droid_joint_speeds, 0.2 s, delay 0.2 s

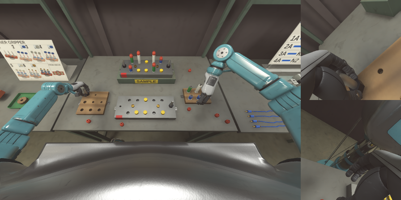R joints 56 45 -58 84 98 -108 -115, 380 -278 168, 0 0 -100, -88 47 0, 45, tips 15 17 124, 24 77 125, 6 77 125. L joints 19 47 -20 73 50 -44 0, 498 460 40, 0 0 -100, -100 1 0, 19, tips 15 -31 124, 24 -65 125, 6 -63 124. Torso joints 446. Base. Head 0 60. Camera 97 0 636, 50 0 -87, 0 -100 0

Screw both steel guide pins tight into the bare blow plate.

[0.32, -0.30, -0.53, -0.10, 0.00, -0.01, -0.39, 0.53, 0.000, 0.000, 0.000, 0.000, 0.000, 0.000, 0.000, 0.000, 0.000, -0.31, -0.05, 0.17, 0.82, -0.90, -0.45, 1.25, 0.96, 0.000, 0.007, 0.003, 0.000, 0.000, 0.000, 0.000, 0.000, 0.000, -0.004, 0.000, 0.000, 0.00, 0.00, 0.00]
